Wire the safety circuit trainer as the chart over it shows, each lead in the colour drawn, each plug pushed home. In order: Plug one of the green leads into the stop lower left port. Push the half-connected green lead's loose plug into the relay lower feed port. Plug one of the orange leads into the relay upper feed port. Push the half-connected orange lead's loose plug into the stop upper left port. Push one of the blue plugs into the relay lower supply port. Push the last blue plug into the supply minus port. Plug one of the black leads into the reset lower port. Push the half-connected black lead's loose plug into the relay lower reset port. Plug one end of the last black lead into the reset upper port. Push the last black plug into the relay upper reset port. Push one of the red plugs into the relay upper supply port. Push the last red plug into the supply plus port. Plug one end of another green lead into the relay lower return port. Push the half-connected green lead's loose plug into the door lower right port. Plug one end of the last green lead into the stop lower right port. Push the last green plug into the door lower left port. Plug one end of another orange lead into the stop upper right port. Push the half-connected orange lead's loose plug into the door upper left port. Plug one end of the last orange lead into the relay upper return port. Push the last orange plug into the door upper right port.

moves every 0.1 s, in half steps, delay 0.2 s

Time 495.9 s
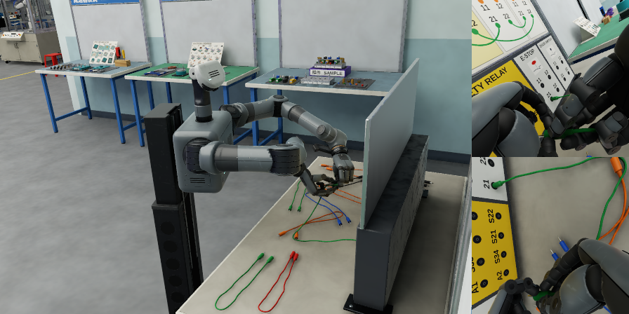C523 R581692623598514512492591458004t516536623i524556625m506555625r487540564e528630553 L588692622493593463484536592000t516467607i525445608m506456563r486457557e538640732

hold
Rr500501497 Lt502495498i500505497
Lt500499500i500501500
Lt500501500i500499500
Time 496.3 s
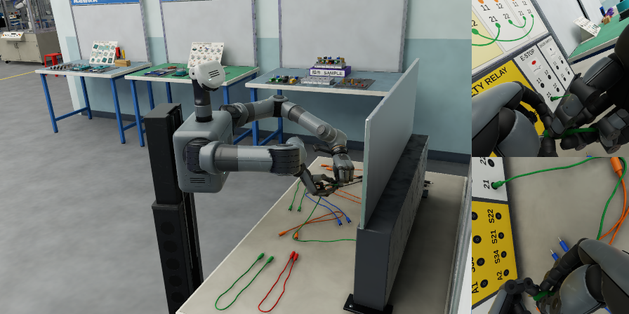C523 R581692623598514512492591458004t516536623i524556625m506555625r487540560e528630553 L588692622493593463484536592000t516467607i525445608m506456563r486457557e538640732

Rr500501498 Lt500501500i500498500
Rt503526489i499484494m500487493 Lt500502500i500498500
Rr500501499 Lt500502500i500497500
Rt503524491i499485494m500488494 Lt501508501i501490500m500501504r500501503
